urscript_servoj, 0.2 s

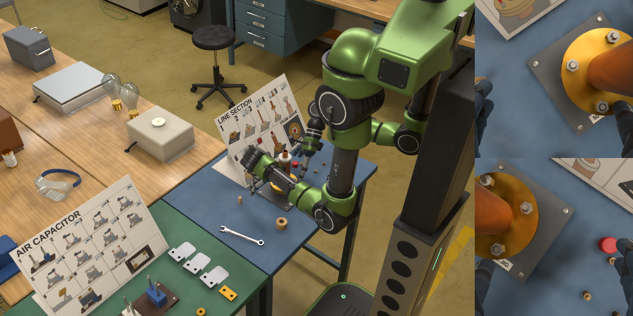R joints -7 -9 100 43 -100 55, 409 -83 955, 23 20 -95, 64 -77 0, 126, tips 0 -75 145, 12 74 146, -12 74 147. L joints -8 -7 99 43 -99 55, 418 76 954, 23 -20 -95, -65 -76 0, 126, tips 0 75 146, 12 -74 147, -12 -74 146. Torso joints 830. Base. Camera -354 1051 2200, 52 -54 -66, -74 -67 -4
servoj([-0.1224, -0.1497, 1.7459, 0.7464, -1.7413, 0.9609]) # right
rq_move(0) # right
set_thumb([0.000, -0.075, 0.145]) # right
set_index([0.012, 0.074, 0.146]) # right
set_middle([-0.012, 0.074, 0.147]) # right
servoj([-0.1379, -0.1235, 1.7200, 0.7456, -1.7351, 0.9662]) # left
rq_move(0) # left
set_thumb([0.000, 0.075, 0.146]) # left
set_index([0.012, -0.074, 0.147]) # left
set_middle([-0.012, -0.074, 0.146]) # left
set_torso([0.830])
set_base([0.000, 0.000, 0.0000])

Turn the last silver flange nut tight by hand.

servoj([-0.0679, -0.1185, 1.7139, 0.7390, -1.7780, 0.9212]) # right
rq_move(1) # right
set_thumb([0.000, -0.074, 0.145]) # right
set_middle([-0.012, 0.074, 0.146]) # right
servoj([-0.1085, -0.0966, 1.6871, 0.7452, -1.7506, 0.9410]) # left
set_index([0.012, -0.073, 0.146]) # left
set_base([0.000, 0.000, 0.0001])
